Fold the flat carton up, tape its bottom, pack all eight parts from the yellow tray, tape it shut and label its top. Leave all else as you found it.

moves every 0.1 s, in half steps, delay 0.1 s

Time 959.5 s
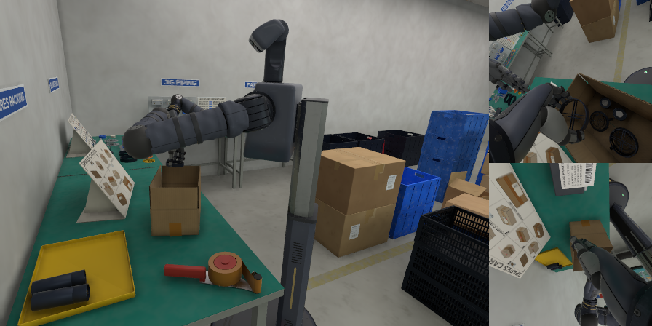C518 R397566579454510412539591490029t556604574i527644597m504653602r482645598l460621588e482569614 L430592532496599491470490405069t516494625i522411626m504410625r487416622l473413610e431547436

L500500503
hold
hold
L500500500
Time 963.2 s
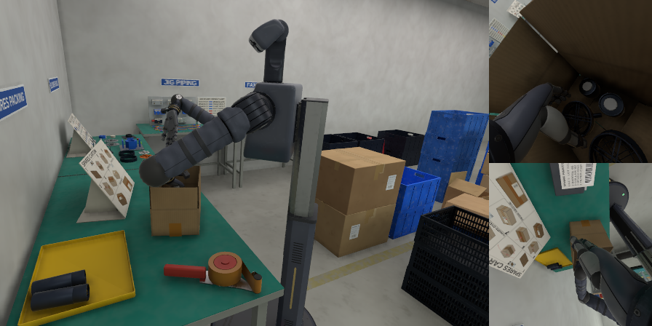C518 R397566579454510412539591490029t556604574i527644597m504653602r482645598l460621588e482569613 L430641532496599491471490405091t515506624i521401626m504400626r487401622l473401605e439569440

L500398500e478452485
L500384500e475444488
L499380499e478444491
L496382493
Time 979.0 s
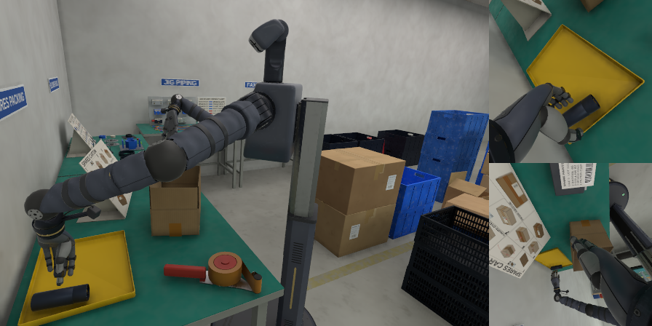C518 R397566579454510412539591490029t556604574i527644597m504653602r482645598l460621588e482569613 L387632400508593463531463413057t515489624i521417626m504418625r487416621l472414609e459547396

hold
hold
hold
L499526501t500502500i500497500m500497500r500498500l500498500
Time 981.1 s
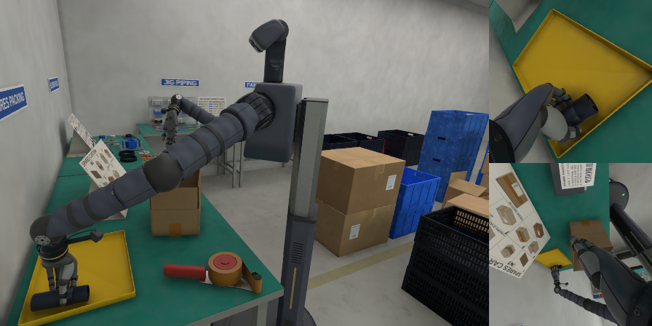C518 R397566579454510412539591490029t556604574i527644597m504653602r482645598l460621588e482569613 L387648400508593463531462413044t515483624i521426626m504424625r487425622l473422609e455557403

Li500499500m500504500r501500500l500504500
Lt500498500i500502500m500499500r501500500l500506500
Lt501480497i500510498m500502499r500502500
Lt502465491i500518496m501507498r500504499
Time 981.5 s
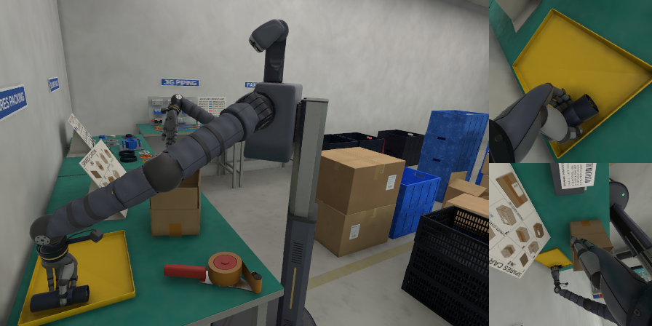C518 R397566579454510412539591490029t556604574i527644597m504653602r482645598l460621588e482569613 L387648400508593463531462413043t516484624i521427626m504426625r488426622l472428609e455557403

L500494500t504457484i499524493m501512497r500506499
L501466504t503459484r500507498
L504436513t503458484i499526492m500514496l500502500
L516426540503500500500i500527492
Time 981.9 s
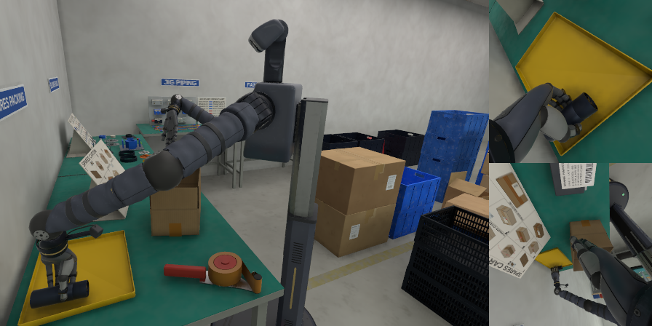C518 R397566579454510412539591490029t556604574i527644597m504653602r482645598l460621588e482569613 L386643401507593463531462413039t517480624i520427626m504426625r487427621l473430609e456555401

L526430569504500502500r501506499
L530432584504500502500e526452467
L533432590506500500500
L533434590507500502500
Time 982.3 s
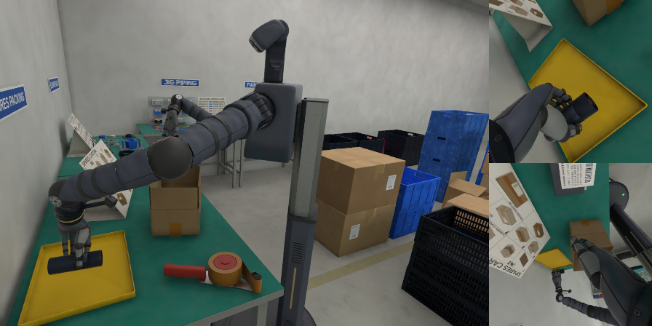C518 R398566579454510412539591490029t556604574i527644597m504653602r482645598l460621588e482569613 L392628416506593465531465412038t517480624i521427626m504427625r488427621l472431609e463544393

L534434589507500502500
L536434590507502502500
L536436590506502500500t501458483m501513496
L534438592507502502500
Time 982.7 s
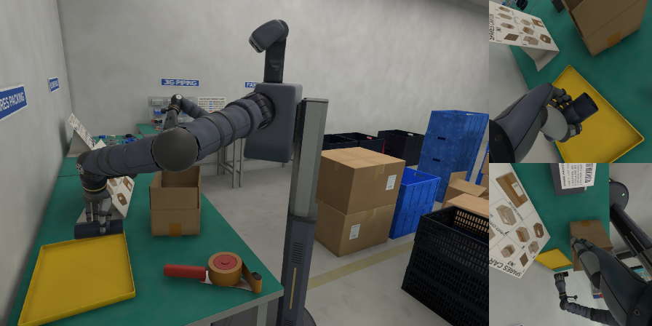C518 R398566579454510412539591490029t556604574i527644597m504653602r482645598l460621588e482569613 L400613436504595469531470410038t517480624i521427626m504427625r488427621l472431609e467538389

L537440592507504502500
L538442593507504502500
L540446595507504502500
L540450597508506500500
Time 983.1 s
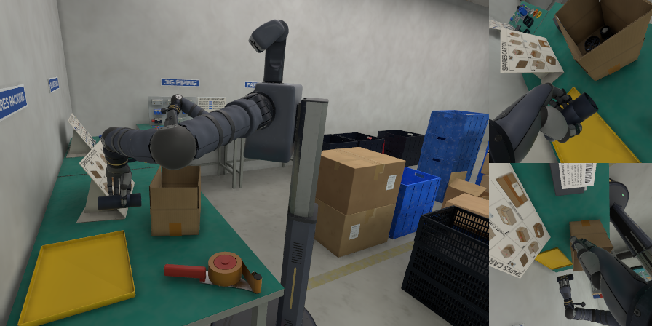C518 R397566579454510412539591490029t556604574i527644597m504653602r482645598l460621588e482569613 L408600457502597474529475408038t517480624i521427626m504427625r488427622l472431609e466537389

L541454599508506500500e465506524
L540460600507506502500e458508531
L541466602507506502500e454512535
L544474605508508500500e449516542
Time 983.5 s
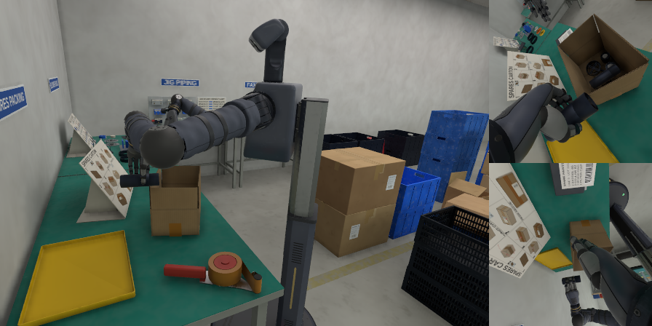C518 R397566579454510412539591490029t556604574i527644597m504653602r482645598l460621588e482568613 L417590480499598479525480405038t517480624i521427626m504427625r488427622l472431609e458539395

L544478605508508500500
L542486606507508502500
L542494606507508502500t500458484
L544502607507508502500
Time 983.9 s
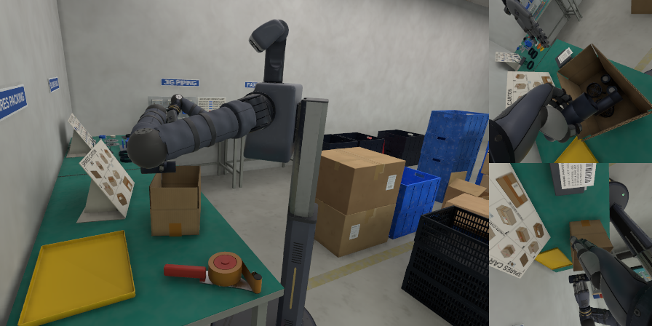C518 R397566579454510412539591490029t556604574i527644597m504653602r482645598l460621588e482569614 L425586500498599484520485403038t517480624i521427626m504427625r488427622l472431609e446543407

L541510607507508502500
L541516607506508500500
L538518599506506500500e466524590
L524512560
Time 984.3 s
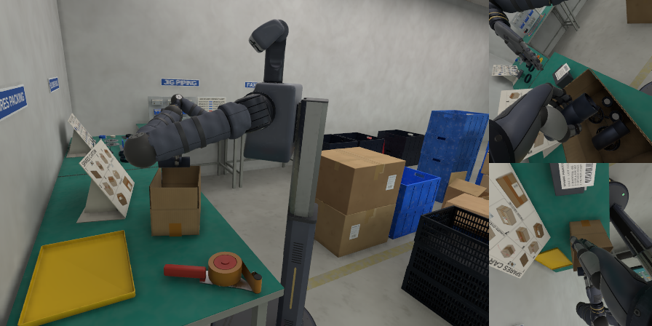C518 R397566579454510412539591490029t556604574i527644597m504653602r482645598l460621588e482569614 L435589528496599489514490401039t516481624i521427626m504427625r488427622l472431609e435550427

L508504517503502500500
hold
hold
hold
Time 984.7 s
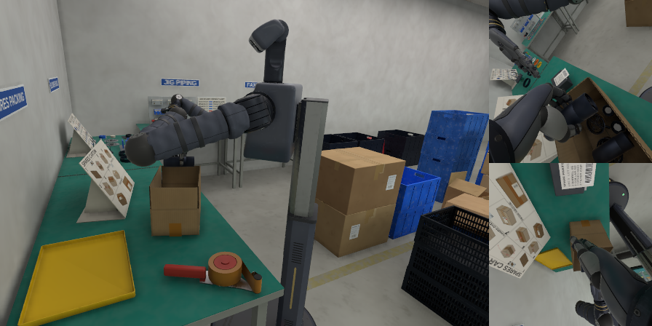C518 R398566579454510412539591490029t556604574i527644597m504653602r482645598l460621588e482569614 L437590532496599491513491401039t516481624i521427626m504427625r488427622l472431609e433552434

hold
L500500503
L499500501
hold
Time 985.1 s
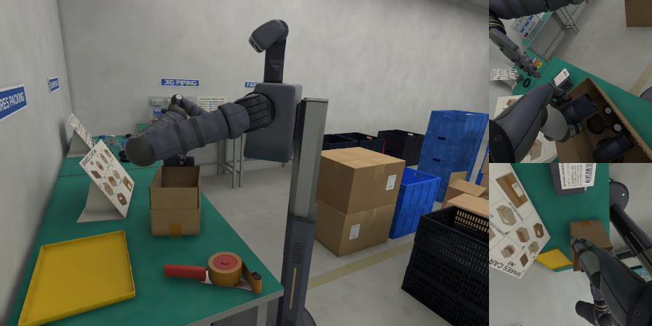C518 R397566579454510412539591490029t556604574i527644597m504653602r482645598l460621588e482569614 L437590533496600491513491401039t516481624i521427626m504427625r488427622l472431609e433552434

hold
hold
hold
L501544499
L500586497
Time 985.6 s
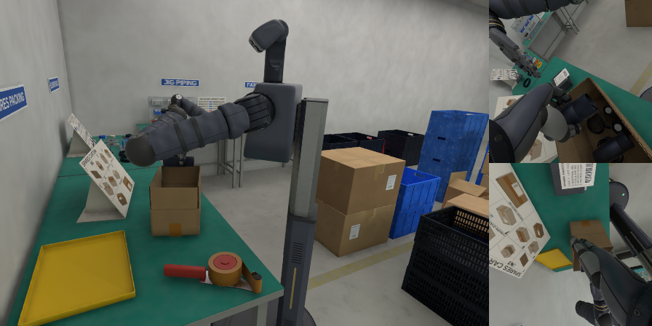C518 R397566579454510412539591490029t556604574i527644597m504653602r482645598l460621588e482569614 L437590533496600491513491401039t516481624i521427626m504427625r488427622l472431609e433552434

L500600497t500458483l501503499
L499598499
L501598499
L503594500
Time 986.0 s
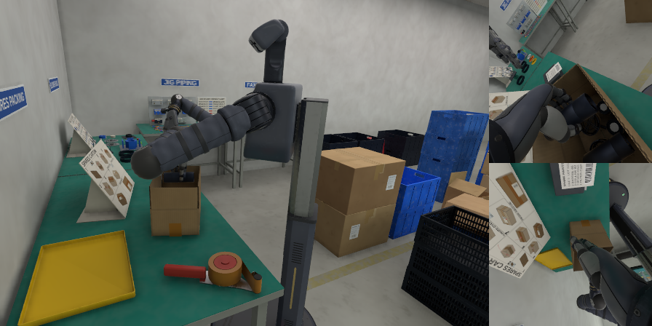C518 R397566579454510412539591490029t556604574i527644597m504653602r482645598l460621588e482569614 L437611532496599491513491401039t515481624i521428626m504427625r488427622l473432609e437562433

L501586501
L500576500e515526505
L501558499e510518505
L500538500
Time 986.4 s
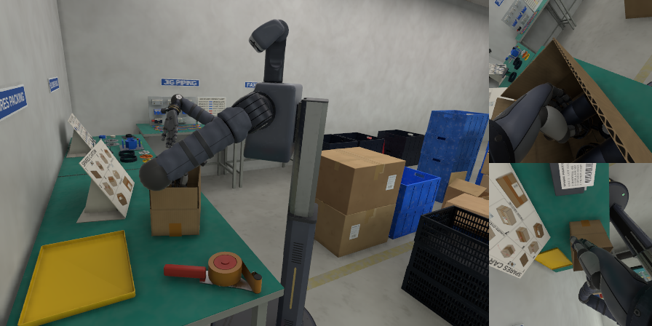C518 R398566579454510412539591490029t556604574i527644597m504653602r482645598l460621588e482569614 L437629532496599491513491401039t515481624i521428626m504427625r488427622l473432609e442570434

L500518500
L500504500
hold
hold
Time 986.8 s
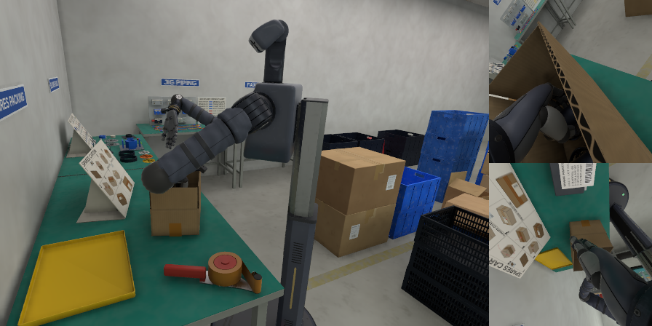C518 R397566579454510412539591490029t556604574i527644597m504653602r482645598l460621588e482569614 L437636532496600491513491401039t515481624i521428626m504427625r488427622l473432609e443572434

hold
Lt502457483i499525492r501507498l500501500
L501498499
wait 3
R516496496514486520500e516496523 Lt500477494i499513497m500507498r500503499l500501500
R531492490524472540500e530498535 L499496499t500501500i500501500m500501500r500501500l500501500
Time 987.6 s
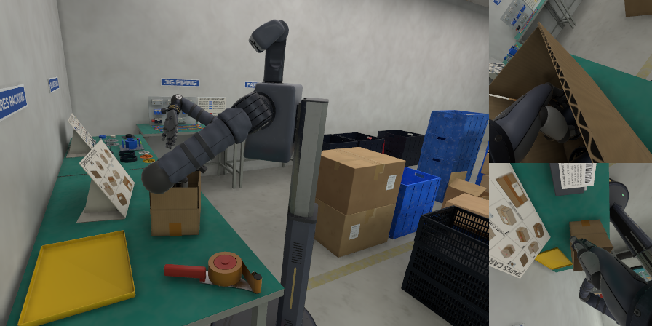C518 R398566579455510411537592492029t556604574i527644597m504653602r482645598l460621588e482569614 L437636532496600491513491401039t515481624i521428626m504427625r488427621l473432609e443572434

R541494491528468545500 L500472500t500501500i500498500m500499500r500499500l500498500
R544498491530466546500 L501444501t500502500i500497500m500497500r500497500l500496500
R545504493528466545500 L501418499t500502500i500496500m500496500r500495500l500495500
R547508497528466545500 L500400500t500507500i500493500m500492500r500492500l500488500
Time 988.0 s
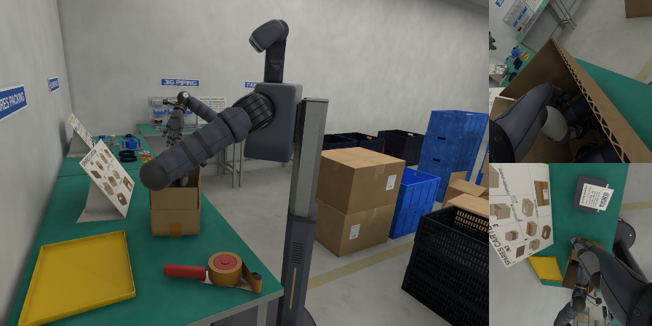C518 R408565577473518405501598518029t556604574i527644597m504653602r482645598l460621588e490570620 L437627532496600491513491401045t515485624i521425626m504425625r488425621l473429609e442569433

R551512501528464545500 L500390503t500507500i500493500m500492500r500492500l500486500
R554516507530464543500 L498388504499498499500t500504500m500495500r500495500l500490500
R552518511529464542500 L492396515496496496500t499500500m500499500
R552520514529464542500 L484410529492494488500t500499500r499500500e463450546
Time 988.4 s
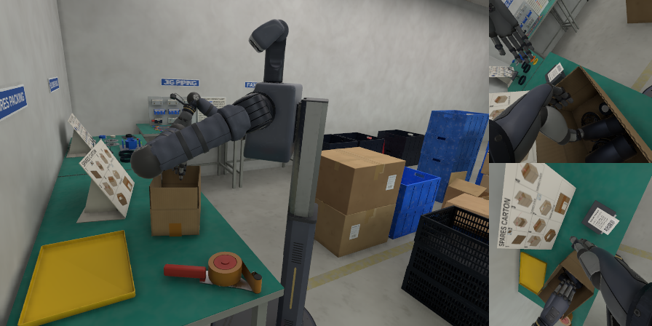C518 R420569577490534406462586535029t556604574i527644597m504653602r482645598l460621588e500573626 L436603533497599491514491401059t515491625i521418626m504417625r488417621l473415609e436560433

R552524520529464542500 L475434540484484477500
R550528527529462542500 L469456549477472467500t500499500
R549528534529462542500 L470466550474468461500
R548528537527462540500 L470468547476468460500
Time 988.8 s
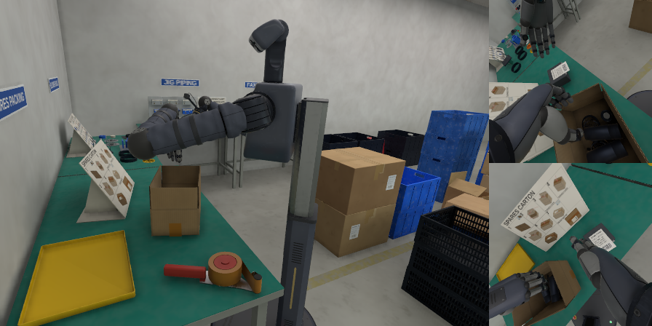C518 R431575583502553415427559535029t556604574i527644597m504653602r482645598l460621588e515575632 L432589542519596479525474407057t515490624i521418626m504417625r487417621l473415609e429551448

R547526541527460540500 L472468546476466460500
R544526547527460540500 L469466546474464461500
R541524552527460540500 L463462551476464463500
R538522558527460540500 L463462554478466465500
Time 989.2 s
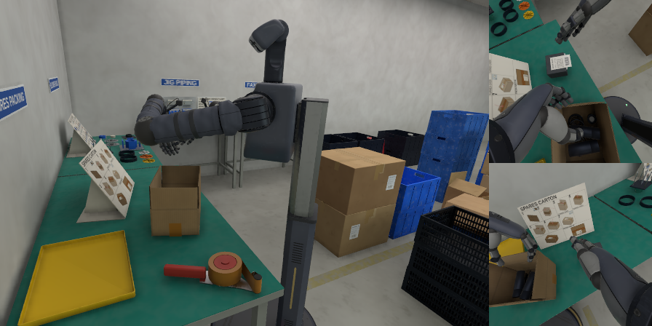C518 R442582593506571430405526519029t556604574i527644597m504653602r482645598l460621588e533574636 L426581552554579471536447423057t515489625i521418626m504417625r487417621l473415609e427545467

R532520563526460542500 L475476535486478480500
R529518566526458542500
R525512567527458540500e533506491
R522506570524458540500
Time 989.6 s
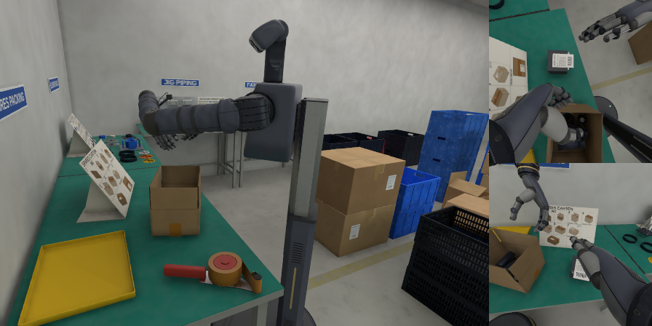C518 R448587609500585447401493489029t556604574i527644597m504653602r482645598l460621588e547572637 L423576558567569473537436432057t515489625i521418626m504417625r487417621l473415609e428541481

R518502574521456540500
R513498581521456540500 L500502503500500500500
R510490584520456542500 L500500503
R509484582516456543500
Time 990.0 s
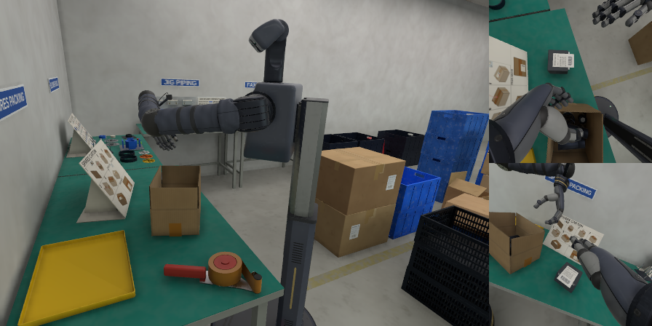C518 R452587626487590459416468456029t556604574i527644597m504653602r482645598l460621588e549574636 L423577558567569473538437432057t515489625i521418626m504417625r487417621l473415609e428541480

R509476582511456544500
R508472575509458541500
R504482545505474526500
hold
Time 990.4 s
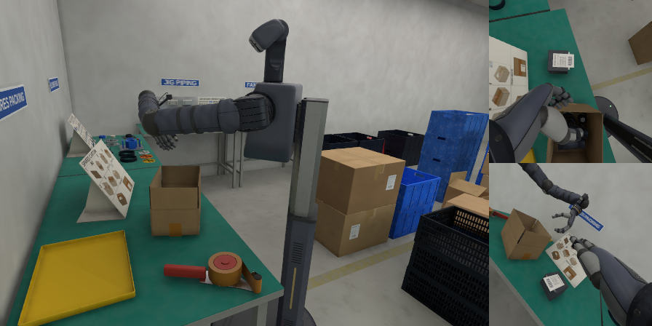C518 R453581643470586459448450431029t556604574i527644597m504653602r482645598l460621588e539572638 L423576558567569473538437432057t515489625i521418626m504417625r487417621l473415609e428541481

R500500500
R501498499501500499500
hold
hold
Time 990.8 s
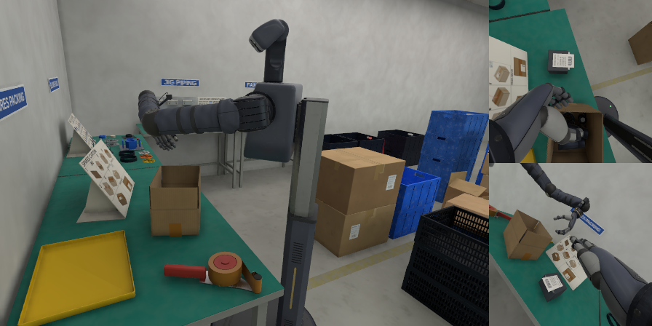C518 R453581644470586459449449430029t556604574i527644597m504653602r482645598l460621588e537571638 L423576558567569473538437432057t515489625i521418626m504417625r487417621l473415609e428541481

R497502500
R497502500
hold
hold
hold
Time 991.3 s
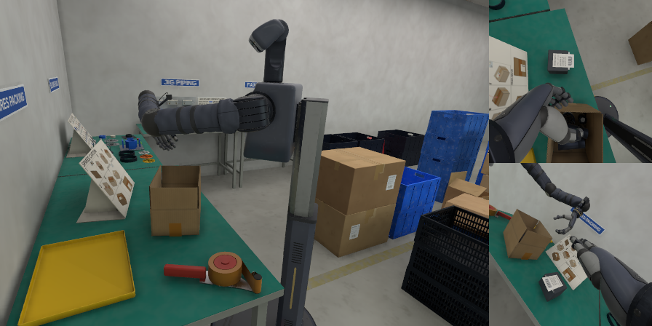C518 R453581644470586459449450430029t556604574i527644597m504653602r482645598l460621588e537571638 L423576558567569473538437432057t515489625i521418626m504417625r487417621l473415609e428541481

B498500506
B493500516
B488500529
L503498494 B484499540
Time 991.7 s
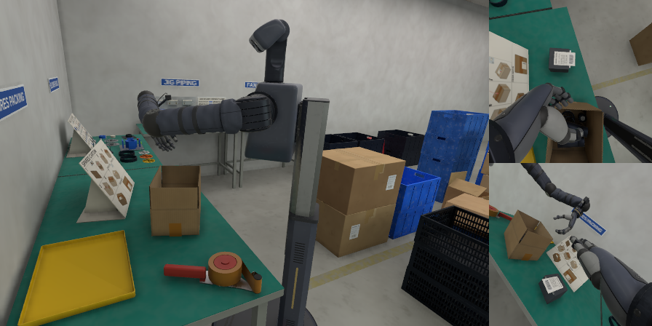C518 R451582642471586458451450429029t556604574i527644597m504653602r482645598l460621588e535571638 L422577556568569474539437433057t515489625i521418626m504417625r487417621l473415609e430541478

R502496493 B480499550
L500498494 B477499557
R499500499 B474498564
R500500500500498500500 L501500499 B471498570
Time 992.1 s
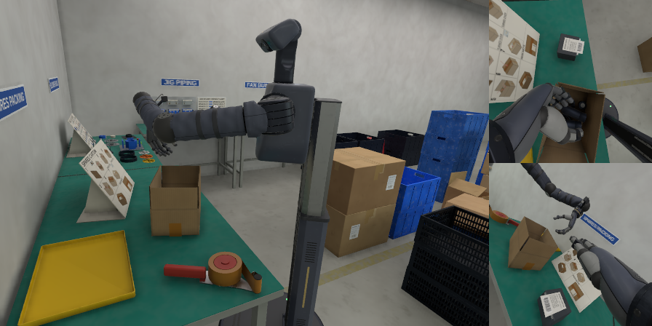C518 R439581622479586454464450422029t556604574i527644597m504653602r482645598l460621588e525571634 L426576532571569486550437441057t515489625i521418626m504417625r487417621l473415609e444541460

B470498572
B469498574
B469498575
B470498574
